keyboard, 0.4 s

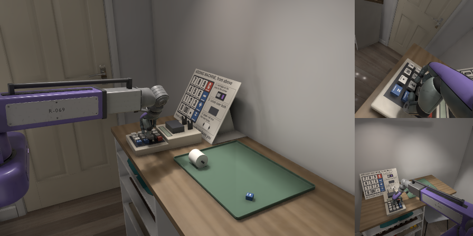R -161 501 1145, -9 99 -10, -38 6 92, 12, tips 17 25 104, 17 70 105, 6 34 81, -8 30 71, -18 31 63. Base. Camera 558, -1 34 94, 100 4 0

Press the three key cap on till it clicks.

> d2 f17 s7 k3 q1 l1 z2 middle 0 1 3 ring 0 1 3 little 0 1 5
